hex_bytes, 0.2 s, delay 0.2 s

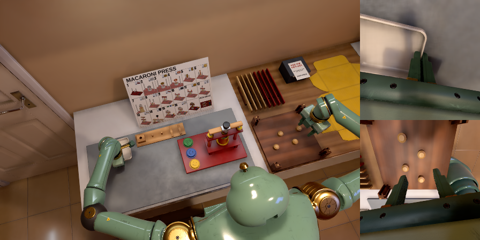R 500 1058 454, 0 100 0, 47 0 -88, 50. L -352 1207 365, 0 100 0, 26 0 -97, 2. Base. Camera 1240, -5 90 43, 100 5 0

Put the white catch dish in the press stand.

8008008008008008008AA85188466A800800800FF7800800800
